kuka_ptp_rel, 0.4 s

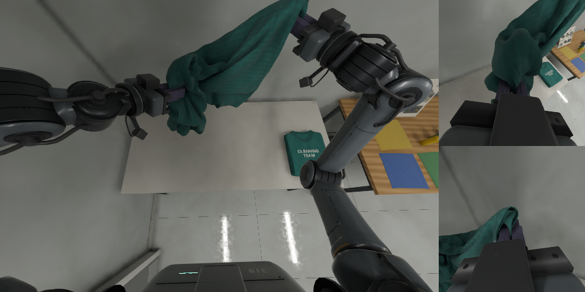R joints 43 14 10 113 -70 -39 62, 633 -187 865, 87 50 -3, 50 -87 0, 7. L joints 120 59 -104 131 -42 -14 125, 516 109 755, 66 -51 -55, -61 -79 0, 14. Torso joints 777. Base. Camera 216 -2 1084, 36 -1 -93, -3 -100 0

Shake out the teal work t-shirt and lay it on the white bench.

R: PTP_REL {A1 6.30, A2 -1.09, A3 -4.35, A4 -2.97, A5 0.72, A6 -4.41, A7 2.16}
R: GRIP(4.4)
L: PTP_REL {A1 -2.62, A2 4.68, A3 -0.89, A4 3.43, A5 2.43, A6 -2.21, A7 -3.20}
L: GRIP(76.3)
